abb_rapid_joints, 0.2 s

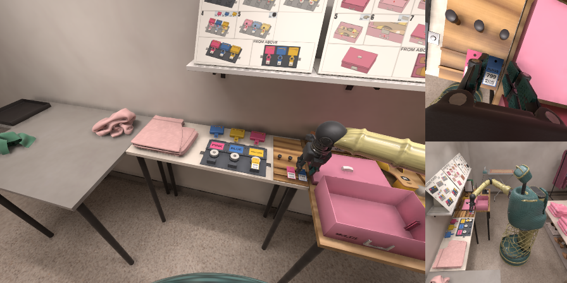R joints 97 70 76 120 76 76 -116, 670 -366 52, 23 -5 -97, -19 -98 0, 41. Torso joints 596. Base. Camera 135 4 634, 76 5 -65, 6 -100 0
MoveAbsJ [97.3,69.5,75.8,119.9,76.4,76.3,-116.5], vmax, fine, tool0;
g_MoveTo 40.6;
Set_torso [595.8];
Set_base [0.0,0.0,0.0];

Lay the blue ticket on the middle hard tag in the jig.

MoveAbsJ [96.8,69.5,75.3,119.9,75.7,75.6,-116.2], vmax, fine, tool0;
